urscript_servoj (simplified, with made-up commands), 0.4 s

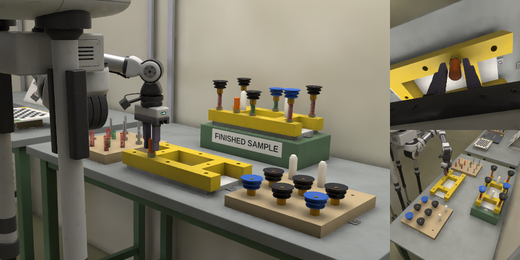R joints -89 108 84 138 73 80 -45, 542 90 58, 1 0 -100, 8 100 0, 30. Torso joints 617. Base. Camera -397 -976 407, 71 67 -21, 69 -72 2
servoj([-1.5475, 1.8935, 1.4597, 2.4170, 1.2774, 1.3979, -0.7868])
rq_move(186)
set_torso([0.617])
set_base([0.000, 0.000, 0.0000])

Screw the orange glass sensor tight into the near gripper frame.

servoj([-1.5459, 1.8908, 1.4600, 2.4178, 1.2805, 1.4000, -1.6834])
set_base([0.000, 0.000, 0.0002])
